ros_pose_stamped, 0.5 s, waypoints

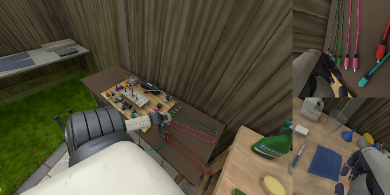R 393 -471 1202, 0 0 -100, 100 0 0, 6, tips 18 32 106, 18 62 108, 7 44 74, -10 40 66, -22 39 59. L 454 421 858, 13 49 -86, -96 27 0, 7, tips 18 -31 107, 18 -63 108, 7 -43 74, -10 -40 66, -22 -39 60. Base. Head 58 43. Camera 93 70 1559, 38 62 -69, 85 -52 0
right_pose: {position: {x: 0.3926, y: -0.4705, z: 1.2025}, orientation: {x: -0.708, y: -0.707, z: 0.003, w: 0.001}}
right_gripper: {position: 0.0064}
right_thumb: {thumb_x: 0.0181, thumb_y: 0.0315, thumb_z: 0.1062}
right_index: {index_x: 0.0182, index_y: 0.0624, index_z: 0.1079}
right_middle: {middle_x: 0.0066, middle_y: 0.0435, middle_z: 0.0739}
right_ring: {ring_x: -0.0098, ring_y: 0.0403, ring_z: 0.0660}
right_little: {little_x: -0.0215, little_y: 0.0395, little_z: 0.0594}
left_pose: {position: {x: 0.4541, y: 0.4210, z: 0.8584}, orientation: {x: -0.585, y: 0.768, z: 0.159, w: 0.208}}
left_gripper: {position: 0.0068}
left_thumb: {thumb_x: 0.0176, thumb_y: -0.0313, thumb_z: 0.1066}
left_index: {index_x: 0.0179, index_y: -0.0628, index_z: 0.1077}
left_middle: {middle_x: 0.0066, middle_y: -0.0432, middle_z: 0.0738}
left_ring: {ring_x: -0.0101, ring_y: -0.0401, ring_z: 0.0659}
left_little: {little_x: -0.0216, little_y: -0.0391, little_z: 0.0595}
base: {forward: 0.0000, left: 0.0000, turn_left: 0.000}
head: {pan: 1.020, tilt: 0.759}

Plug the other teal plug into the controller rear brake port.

right_gripper: {position: 0.0067}
right_thumb: {thumb_x: 0.0180, thumb_y: 0.0313, thumb_z: 0.1063}
right_index: {index_x: 0.0182, index_y: 0.0620, index_z: 0.1074}
right_middle: {middle_x: 0.0066, middle_y: 0.0439, middle_z: 0.0736}
right_ring: {ring_x: -0.0098, ring_y: 0.0402, ring_z: 0.0656}
right_little: {little_x: -0.0215, little_y: 0.0395, little_z: 0.0592}
left_pose: {position: {x: 0.4527, y: 0.4228, z: 0.8320}, orientation: {x: -0.571, y: 0.735, z: 0.222, w: 0.289}}
left_gripper: {position: 0.0098}
left_thumb: {thumb_x: 0.0176, thumb_y: -0.0293, thumb_z: 0.1066}
left_index: {index_x: 0.0179, index_y: -0.0648, index_z: 0.1077}
left_middle: {middle_x: 0.0065, middle_y: -0.0433, middle_z: 0.0740}
left_little: {little_x: -0.0210, little_y: -0.0392, little_z: 0.0591}
base: {forward: -0.0001, left: 0.0000, turn_left: 0.000}
head: {pan: 1.018, tilt: 0.759}
